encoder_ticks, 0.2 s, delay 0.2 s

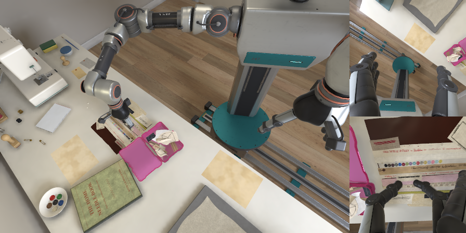R joints 24 91 -37 86 -87 77 -62, 425 -621 786, 1 2 -100, -55 -84 -2, 23, tips 0 -21 145, 23 102 129, 0 20 146, -23 98 133. L joints 122 2 -103 56 -57 98 -37, 557 -41 1110, 0 0 -100, 0 -100 0, 126, tips 0 76 145, 23 -74 147, 0 -74 147, -23 -74 147. Torso joints 571. Camera 829 -259 1555, -52 -16 -84, -19 98 -7
2323,3084,1629,3028,1060,2923,1344,23,0,-21,145,23,102,129,0,20,146,-23,98,133,3433,2065,871,2681,1398,3167,1624,126,0,76,145,23,-74,147,0,-74,147,-23,-74,147,571

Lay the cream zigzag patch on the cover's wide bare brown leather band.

2322,3073,1628,3012,1053,2921,1335,24,0,-22,145,23,103,129,0,20,146,-23,103,129,3433,2065,871,2680,1398,3167,1624,126,0,76,145,23,-74,147,0,-74,147,-23,-74,147,571
